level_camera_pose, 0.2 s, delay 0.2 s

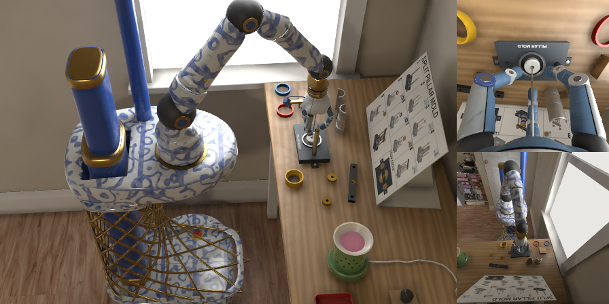R 244 1448 1371, 1 100 0, 45 0 89, 41, tips 0 -28 146, 25 15 147, -25 14 146. Base. Camera 1537, -2 75 66, 100 2 0
R561862593501600500545500589041t500500500i500500500m500500500 B500500500

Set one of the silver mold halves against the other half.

R561858592502600500545499589029t500509500i495497500m504498500
